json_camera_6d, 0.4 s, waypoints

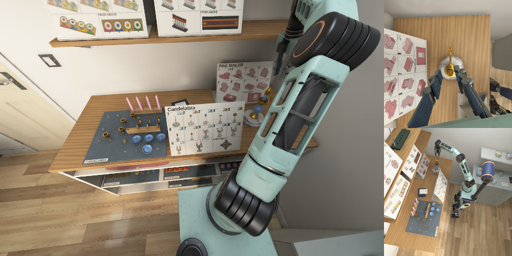R 454 -282 662, 25 52 82, 34 74 -58, 32. Base. Head -7 53. Camera 715, 0 -60 -80
{"arm": {"position": [0.454, -0.282, 0.662], "rotation": [0.905, -0.426, -0.009, 0.343, 0.742, -0.576], "gripper": 0.032}, "base": [0.000, 0.000, 0.000], "head": [-0.115, 0.922]}

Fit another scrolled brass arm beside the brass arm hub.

{"arm": {"position": [0.359, -0.280, 0.646], "rotation": [0.830, -0.549, 0.100, 0.513, 0.680, -0.524], "gripper": 0.032}, "base": [0.000, 0.000, 0.000], "head": [-0.115, 0.922]}
